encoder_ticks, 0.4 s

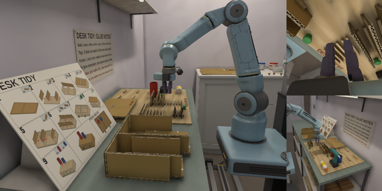R joints 45 12 50 118 -28 64 -75, 440 -10 959, 0 0 -100, 93 -37 0, 15. Torso joints 405. Base. Camera 381 976 1205, 18 -95 -26, -98 -18 -3
2560,2184,2614,3393,1728,2773,1192,15,405,0,0,2048

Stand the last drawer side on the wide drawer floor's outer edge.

2687,2251,2621,3327,1654,2809,905,15,405,0,0,2048
